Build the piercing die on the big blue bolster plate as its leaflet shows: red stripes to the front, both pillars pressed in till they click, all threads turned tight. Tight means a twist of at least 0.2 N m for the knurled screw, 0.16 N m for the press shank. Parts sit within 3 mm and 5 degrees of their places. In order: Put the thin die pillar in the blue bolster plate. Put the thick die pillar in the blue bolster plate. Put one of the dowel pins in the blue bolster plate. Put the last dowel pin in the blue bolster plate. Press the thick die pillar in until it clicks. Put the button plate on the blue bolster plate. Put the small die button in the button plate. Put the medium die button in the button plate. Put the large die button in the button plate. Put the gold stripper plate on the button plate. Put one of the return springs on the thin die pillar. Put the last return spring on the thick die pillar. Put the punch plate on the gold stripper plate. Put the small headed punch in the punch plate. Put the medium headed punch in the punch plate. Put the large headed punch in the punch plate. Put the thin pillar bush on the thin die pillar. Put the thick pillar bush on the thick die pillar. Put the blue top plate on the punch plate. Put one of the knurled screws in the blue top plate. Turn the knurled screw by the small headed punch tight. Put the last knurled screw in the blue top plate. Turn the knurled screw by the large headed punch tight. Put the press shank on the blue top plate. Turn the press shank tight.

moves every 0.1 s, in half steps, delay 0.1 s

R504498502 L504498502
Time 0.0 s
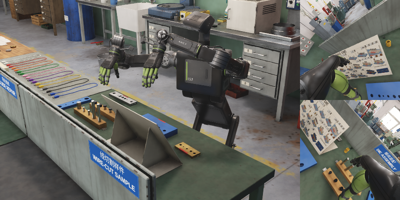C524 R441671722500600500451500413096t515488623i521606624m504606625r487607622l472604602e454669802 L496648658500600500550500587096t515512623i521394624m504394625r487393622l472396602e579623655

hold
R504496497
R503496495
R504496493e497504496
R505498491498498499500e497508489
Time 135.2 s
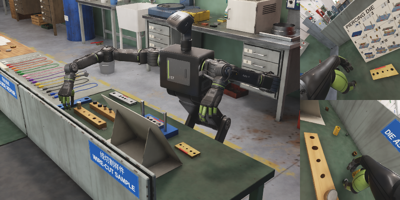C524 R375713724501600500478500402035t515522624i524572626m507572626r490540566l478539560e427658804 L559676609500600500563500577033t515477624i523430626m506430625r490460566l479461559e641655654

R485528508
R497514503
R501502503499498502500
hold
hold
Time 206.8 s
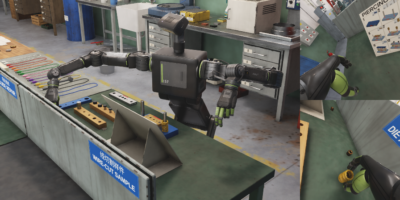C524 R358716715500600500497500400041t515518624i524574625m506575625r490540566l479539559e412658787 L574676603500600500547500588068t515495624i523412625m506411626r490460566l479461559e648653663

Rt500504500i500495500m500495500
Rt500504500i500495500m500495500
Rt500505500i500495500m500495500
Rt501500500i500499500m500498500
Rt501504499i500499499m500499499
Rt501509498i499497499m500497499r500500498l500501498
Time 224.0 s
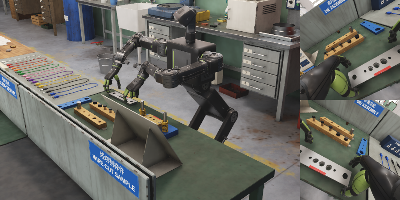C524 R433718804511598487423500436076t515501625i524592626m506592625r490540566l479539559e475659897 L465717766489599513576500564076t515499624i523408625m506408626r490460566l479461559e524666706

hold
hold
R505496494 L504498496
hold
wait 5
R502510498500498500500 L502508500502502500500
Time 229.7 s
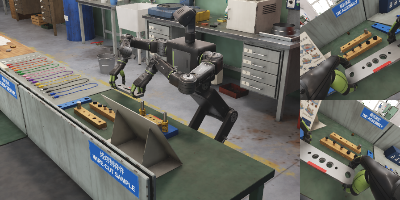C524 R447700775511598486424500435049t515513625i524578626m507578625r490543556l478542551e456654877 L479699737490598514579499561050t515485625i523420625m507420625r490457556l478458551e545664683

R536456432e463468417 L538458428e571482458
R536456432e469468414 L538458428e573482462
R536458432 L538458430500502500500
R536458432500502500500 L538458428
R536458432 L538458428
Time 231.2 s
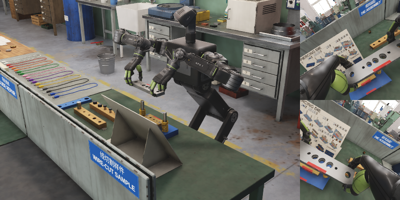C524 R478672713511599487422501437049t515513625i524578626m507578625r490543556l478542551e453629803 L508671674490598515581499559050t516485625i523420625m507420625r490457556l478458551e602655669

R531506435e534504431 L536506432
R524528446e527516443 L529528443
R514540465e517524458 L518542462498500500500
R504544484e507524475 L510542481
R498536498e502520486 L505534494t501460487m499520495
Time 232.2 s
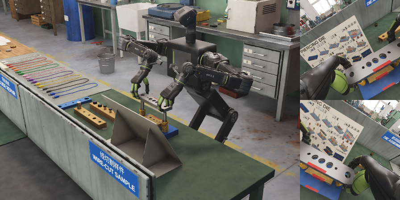C524 R485686698512598487422501438049t515513625i524578626m507578625r490543556l478542551e459635788 L515685660490598515581499559050t515484625i523420625m506420626r490457556l478458551e613660671

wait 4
R493496507t504541488 L500494504
R491500507 L500496504
R489502507 L498500504
R489502507 L498502504
R489502507498498502500 L500502504
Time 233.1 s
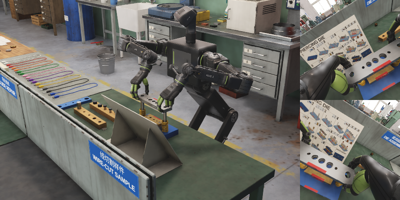C524 R484687698512598487422501438049t515513625i524578626m507578625r490543556l478542551e459636788 L514686660490598515581499559050t515484625i523420625m506420626r490457556l478458551e613660671

R491502507 L500500504500498500500
R491502507 L500500504
R493504505 L502502504
R493504505 L502504504
R493504507 L502504504
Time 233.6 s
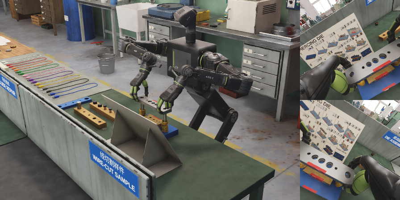C524 R484690698511598486423500437049t515513625i524578626m507578625r490543556l478542551e458637789 L514689660490598515580499559050t515484625i523420625m506420626r490457556l478458551e613661671

R493504507 L502502504
R493504507 L502502502
R493504505 L500502502
R500488502500500500500 L500488502
hold
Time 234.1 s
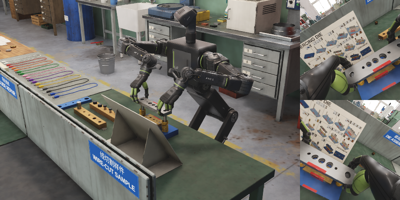C524 R484692698511598487423500437049t515513625i524578626m507578625r490543556l478542551e458639788 L514691660490598515580499559050t515485625i523420625m506420626r490457556l478458551e614661672

hold
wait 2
Lt501461487m500521494
R498496504 L500494502
R498502504 L500500502
R500510504 L502508502
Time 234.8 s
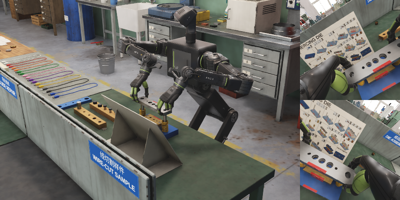C524 R484692698511598486423500437049t515513625i523578626m506578625r490543556l478542551e458639788 L514691660490598515580499560050t515485624i523420625m506420626r490457556l478458551e613661672

R500516504 L502516502500502498500
R498522504 L502522502
R498524504 L502524502
R498522504 L502522502
R498520504 L502518502
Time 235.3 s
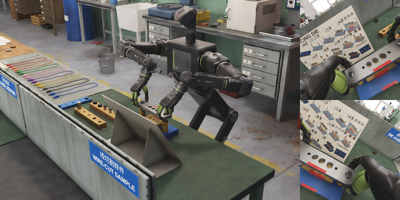C524 R484698698512598486423500437049t515513625i524577626m506577625r490543556l478542551e458642788 L514697660491598515581498559050t515485624i523420625m506420626r490457556l478458551e614663672

R497518506 L502516502
R497510506498502500500 L502510502
R498504504e502502496 L502504502
Re502500496
L504498502500500498500
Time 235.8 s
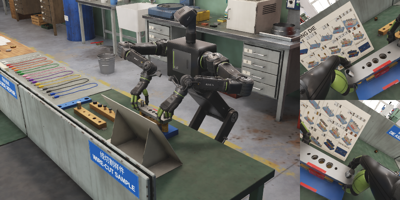C524 R484703698512598485422500437049t515513625i524577626m507577625r490543556l478542551e457645788 L514702660490598515581499559050t515485624i523420625m507421626r490457556l478458551e615664672

hold
hold
R500492504500500500500 L500492502500500500500
hold
hold
hold
L502492504500500500500
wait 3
L502492504500500500500
hold
hold
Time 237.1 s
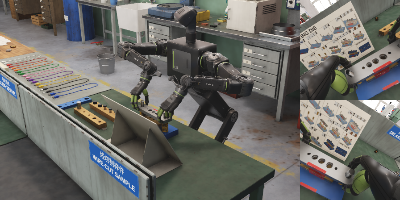C524 R484703698512598486423500437049t515513625i524577626m507577625r490543556l478542551e457645788 L514701660490598515580499560050t514485624i523421626m507421626r490457556l478458551e615664672

R500492504
Rt505540489i498480496 Lt501461488i499520496m500519494
R502498504t502520497i499490498m499490497 L500496504t500481497i500510499m500509498
Rt500499500i500501500m500500501 Lt500501500i500499500m499500500
Rt500498500i500502500m500502500 Lt500502500i499497500m500498500
Rt500496500i500504500m500504500 Lt500504500i499496500m500496500
Rt500490499i500511500m500511499r500498502l500499502 L502498502t500512499i500489500m500489500r500501502l500501502
Rt500492499i500511499m500512499r500499504l501498503 Lt501510500i501491500r500501504
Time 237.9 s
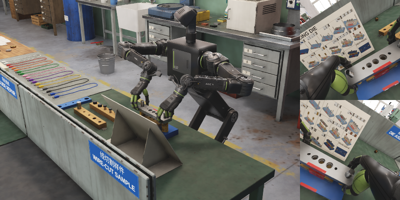C524 R484702698512598485422500437061t515507625i524583626m506583625r490543556l478542551e457645788 L514701660490598515580499560062t514492624i523414626m507415626r490458556l478458551e615664672

R500498502t500497500i500505500m500506500r500497505l501498506 Lt501505500i501497500m500496500r500503505l501502505
Rm500500501r500499506l500499504 Lt501499500m500501499r500501506l501503504
Rt500502500m500498500r500500504 Lt500497500r500500504l501501505
Rt500502500r500501503l500500502 Lm500501500r500500504l500501504
Rr500500502 Lr500500502l500500502
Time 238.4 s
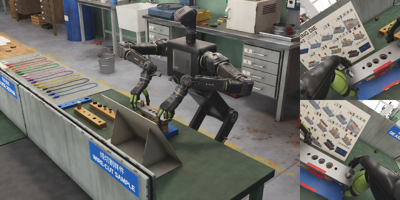C524 R484703698512598486422500437069t515504624i524588626m506588625r490541564l478540557e457645787 L514701660490598515580499560069t515496624i524411626m506411625r490459564l479461558e615664672

Rr500500502 Lr500500502l500500501
Rl501500501 Lr500500501
Rr500500501
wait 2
R500498504 L500496504
R499498506 L497496506500502498500
R499498506
hold
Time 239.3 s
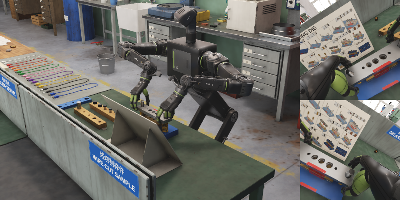C524 R484703699512598486422500437068t515505624i524588626m506588625r490541566l479540559e457645788 L513701660491598515581498559069t515495624i524411626m506411625r490460566l478461559e614664672

hold
hold
R500476504 L502476502t500488500i500510500m500512500
R497452506 L500454504
R490432519 L481440508498504500500t500489500i500510500m500512500
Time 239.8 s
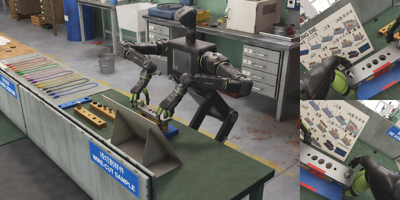C524 R484699699512598485422500437068t515505624i524588626m506588625r490541566l479540559e457645788 L514698660491598515580498559057t515489625i524417626m506418626r490460566l478461559e614664672

R480426536502500502500 L456438513498508498500t500491500i500510500
R463442560504500502500e478464554 L425464522496512498500t500498500i500506500m500506500
R451466581504500502500e467476575 L404498532494516497500t500498500i500505500
R444480590504500502500e464488589 L399518541492518497500m500501500
R443484592504500502500e467496593 L402520545492516497500t500493499i499505499m500503499r500500499
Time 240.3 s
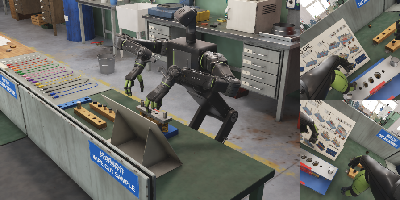C524 R473685716509599488422499437068t515505624i524588626m506588625r490541566l479540559e450636806 L493691667495599512587498549037t515480624i524429626m506429626r490460566l478461559e591663669

R445488593504500502500e473500596 L406522550494516499500t500497500i500501500m500501500r500500501
R445488593506500503500 L409524554494516499500
R445490593506500503500 L415528561494516499500i500498500m500499500r500500501
R446490591504500502500 L416526567494518499500e417506523
R444490590504500502500 L422526572492518499500e420506527
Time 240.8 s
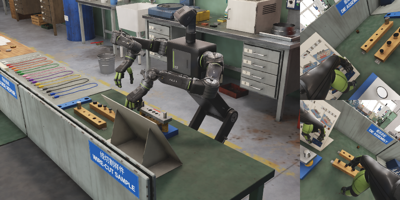C524 R459683739507599491422500437068t515505624i524588626m506588625r490541566l479540559e445637828 L471698680498600508593498536033t515477624i524429626m506429625r490460566l478461559e571666671

R444488590504500502500 L425524576492516499500e420506533
R446490591504500502500 L431526581494516499500e428508536
R448490591506498503500 L437524581494516501500
R448490589506498503500 L449522575494514501500
R446488587504500504500 L461518564496512502500
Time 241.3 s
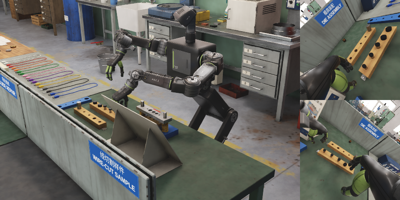C524 R442680764504600495423500437068t515505624i524588626m506588625r490541566l479540559e447642856 L451705702501600502598499521033t515477624i523429625m506429625r490460566l478461559e550667681

R446490587504500504500 L475512547498510502500
R446490587504500502500 L485506530498506502500
R448488589504500502500 L494502513
R448490587506500503500 L502498504500500500500
R453490577
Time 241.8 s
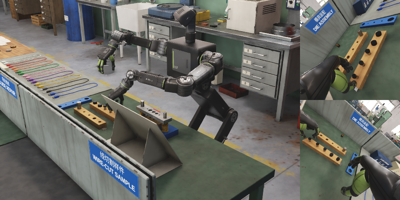C524 R425678791501600498423500437068t515505624i524588626m506588625r490541566l479540559e459650880 L445708711500600500599500515033t515477624i523429625m506429625r490460566l478461559e542669687

R461492564504500502500
R473494545 L502498498
R485494528502500502500
R494496513
hold
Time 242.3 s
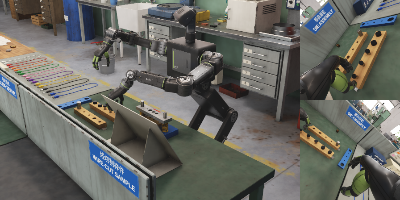C524 R418677802500600500423500436068t515505624i524588626m506588625r490541566l479540559e463653886 L445708711500600500599500515033t515477624i523429625m506429625r490460566l478461559e541669687

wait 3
R504496498 L504498498
R504496496
L504498498
hold
hold
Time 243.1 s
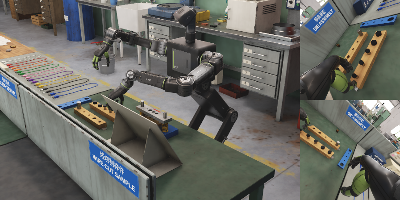C524 R418677802500600500423500436068t515505624i524588626m506588625r490541566l479540559e463653886 L446708711500600500599500515033t515477624i523429625m506429625r490460566l478461559e542669687

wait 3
L500504498
L498512498
L498520500
L500520502500502502500
L502516500
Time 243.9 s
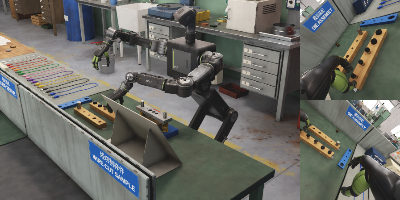C524 R418677802500600500423500436068t515505624i524588626m506588625r490541566l479540559e463653886 L445712711500600500599500515033t515477624i523429625m506429625r490460566l478461559e541670687

L502510498
hold
hold
hold
Lt500494500i500505500m500505500
hold
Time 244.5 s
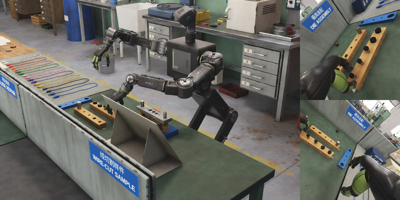C524 R418677802500600500423500436068t515505624i524588626m506588625r490541566l479540559e463653886 L445714711500600500599500514033t515477624i523429625m506429625r490460566l478461559e542672688

Lt500495500i500505500m500505500
Lt500495500i500505500m500505500
Lt500496500i500505500m500505500
Lt500496500i500505500m500505500
Lt500495500i500505500m500505500
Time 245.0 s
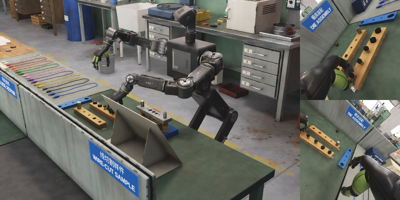C524 R418677802500600500423500436068t515505624i524588626m506588625r490541566l479540559e463653886 L445714711500600500599500514016t515469625i523438625m506438625r490460566l478461559e542672688

Lt500495500i500505500m500505500
Lt499500500i500502500m500505500
Lt500496498i500502499m500501499r500500499
Lt501490497i499503498m500502498r500500497l501500499
Lt501489497l501500497
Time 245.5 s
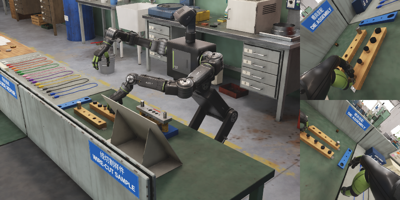C524 R418677802500600500423500436068t515505624i524588626m506588625r490541566l479540559e463653886 L445714711500600500599500514011t515467624i524441625m506441625r490460565l479461559e542672688

Li499504499r500500497
Lm500504499r500500497l501500497
Lm500504498r500500497
Li499505498r500500497l500500498
Lr500500497l500500498
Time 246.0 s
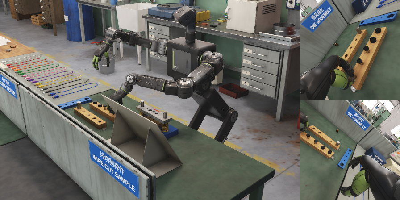C524 R418677802500600500423500436068t515505624i524588626m506588625r490541566l479540559e463653886 L445714711500600500599500514010t515466624i524440626m507441625r490460561l479461555e542672688

L504490500i499505498m499504498l500500498
L504476500t501491497r500499497l500499498
L502460500e494476499
L502448500t501490497l500499499e492466499
L511444495r499499499l500499499
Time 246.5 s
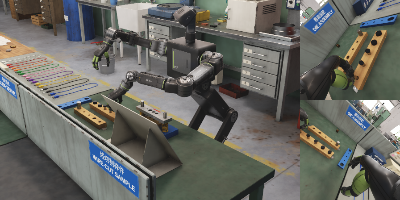C524 R418677802500600500423500436068t515505624i524588626m506588625r490541566l479540559e463653886 L445706711500600500599500514009t515465624i524441625m506441625r490459557l479460552e541668687

L523448489i499506498
L543452475
L561452462t500490497m500505498r500498499l500499499
L573452456t500489497
L577454456
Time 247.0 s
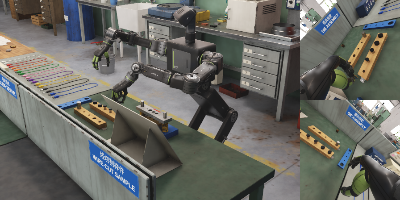C524 R418677802500600500423500436068t515505624i524588626m506588625r490541566l479540559e463653886 L457693703499600499599501514009t515465624i524441625m506442625r490457556l478458551e552663679

L577458456
L578460454502498498500e570482470
L578460454
L580460453
L580464453
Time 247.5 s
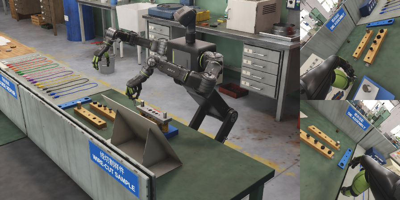C524 R418677802500600500423500436068t515505624i524588626m506588625r490541566l479540559e463653886 L476684692500600500599500515009t515465624i524441625m506441625r490457556l478458551e568659672

L582468453
L582476453
L582488451
L573506456
L554526468
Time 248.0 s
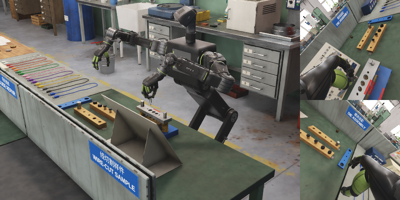C524 R418677802500600500423500436068t515505624i524588626m506588625r490541566l479540559e463653886 L499679677500600500599500515009t515465624i524441625m506441625r490457556l478458551e593659668

L532534481e542506503
R502498500 L515530492
L506518499
hold
hold
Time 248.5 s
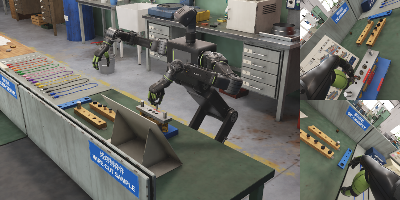C524 R418677802500600500423500436068t515505624i524588626m506588625r490541566l479540559e463653886 L503685675500600500599500515009t515465624i524441625m506441625r490457556l478458551e600661669

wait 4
L502500500
L502504500500500502500
L502506500500500504500
L502506500500500504500
L504506500
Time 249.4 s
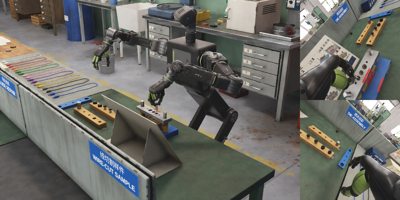C524 R418677802500600500423500436068t515505624i524588626m506588625r490541566l479540559e463653886 L503687675498600500599502515009t515465624i524441625m506441625r490457556l478458551e601661669

L504508500
L502510500
L502508500
L502508500
L502508500
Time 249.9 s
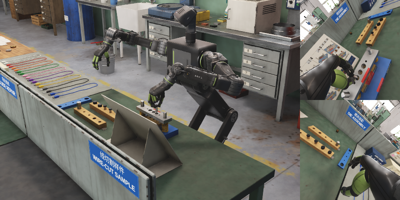C524 R418677802500600500423500436068t515505624i524588626m506588625r490541566l479540559e463653886 L503689675498600500599502515009t515465624i524441625m506441625r490457556l478458551e601662669

L504508500
L504510500
L502510500
L502508502
L502508502
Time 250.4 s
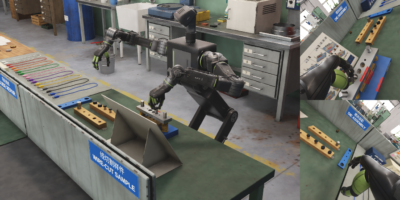C524 R418677802500600500423500436068t515505624i524588626m506588625r490541566l479540559e463653886 L503692674498600500599502515009t515465624i524441625m506441625r490457556l478458551e602663669

L502508500
L502508500
L504508500
L504508500
L502508502
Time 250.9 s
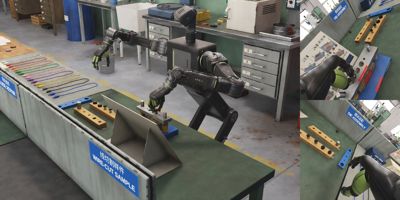C524 R418677802500600500423500436068t515505624i524588626m506588625r490541566l479540559e463653886 L503695674498600500599502515009t515465624i524441625m506441625r490457556l478458551e603664669

L502510502
L502510500
L504506500
hold
L502498500
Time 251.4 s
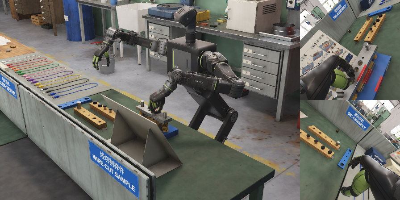C524 R418677802500600500423500436068t515505624i524588626m506588625r490541566l479540559e463653886 L503698675498600500599502515009t515465624i524441625m506441625r490457556l478458551e603665670

hold
hold
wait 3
Lt501494498i499504499m500503499
Lt500499500i500501500m500501500
Lt500502500i500498500m500498500
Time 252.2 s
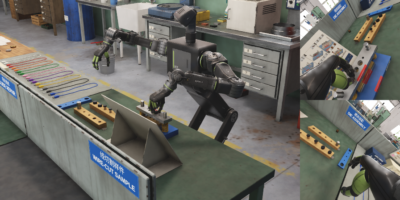C524 R418677802500600500423500436068t515505624i524588626m506588625r490541566l479540559e463653886 L503698674498600500599502515010t515465624i524441625m506441625r490457556l478458551e603665670

Lt500504500i500496500m500496500
Lt500508500i500492500m500492500r500501501l500501501
Lt500510500i500491500m500491500r500501502l501503503
Lt500510500i500495500m500494500r500502506l500501504
Lm500498500r500501504l501502504
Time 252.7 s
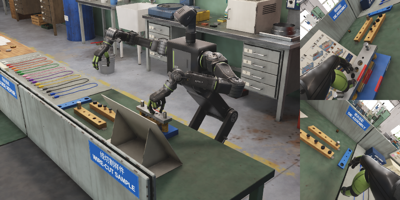C524 R418677802500600500423500436068t515505624i524588626m506588625r490541566l479540559e463653886 L503697675498600500599502515030t515476624i524431625m506431625r490458559l478460553e603665670

Lt500504500r500501506l501501505
Lt500501500r500501505
Lt500498500r500501503l500499503
Lr500500502l500500502
Lt500497500
hold
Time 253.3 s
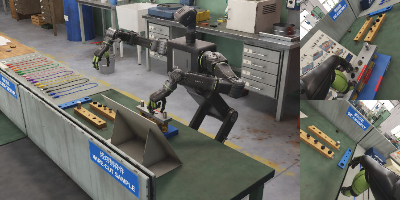C524 R418677802500600500423500436068t515505624i524588626m506588625r490541566l479540559e463653886 L503697675498600500599502515030t515476624i524431625m506431625r490460566l479461560e603665670

Lt500498500
L502490500t500502500i500497500m500497500
L502468502
L491448509
L467438526
L443446542
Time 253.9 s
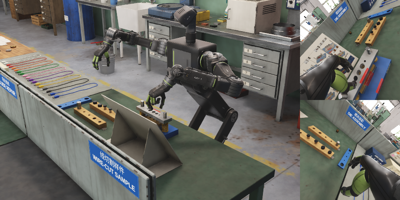C524 R418677802500600500423500436068t515505624i524588626m506588625r490541566l479540559e463653886 L501690676498600500599502515035t515478624i524428625m506428625r490460566l479461560e601664669

L426468552
L417492557
L417506559500500500500e404494511
L419512559e412498516
L421514558e413502522
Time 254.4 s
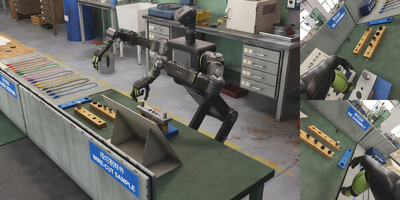C524 R418677802500600500423500436068t515505624i524588626m506588625r490541566l479540559e463653886 L478686693499600500599501515035t515478624i524428625m506428625r490460566l479461560e572661671

L419518557500500500500e412500528
L419520557
L419522557
L421522558
L421526556
